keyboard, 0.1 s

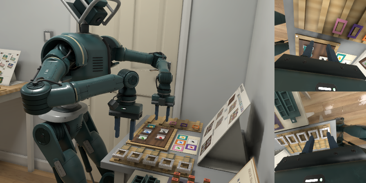R -24 372 910, -1 100 -1, -96 0 29, 43. L 152 428 1301, 0 100 0, 95 0 -30, 43. Base. Camera 1282, 1 22 98, 100 -6 0

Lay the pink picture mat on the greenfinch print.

L> d16 f1 w10
